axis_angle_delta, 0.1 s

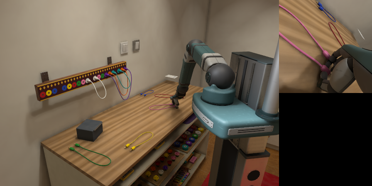R 34 -626 797, -10 -2 -99, 8 -100 1, 3, tips 18 34 105, 19 59 107, 6 44 71. Base. Camera 524 794 1506, -13 -92 -37, -99 14 0

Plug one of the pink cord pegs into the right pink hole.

position: 0.0 0.0 0.0; rotation: -0.10 -0.80 0.59 0.1; gripper: 0.0; thumb: 0.1 0.9 -0.4; index: 0.1 -1.0 -0.4; middle: 0.0 0.0 -0.2
base: 0.0 0.0 0.0
